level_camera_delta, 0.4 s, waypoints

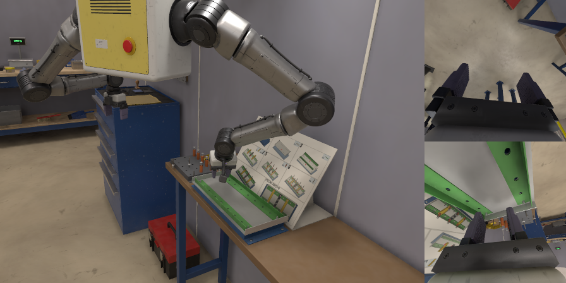R 49 530 1074, -7 90 44, -99 1 -17, 42. L -445 415 1427, 0 100 0, 86 0 -52, 94. Base. Camera 625, 1 35 94, 100 -3 0

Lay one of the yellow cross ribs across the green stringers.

R511500607494549501499 L500500500 B500500500
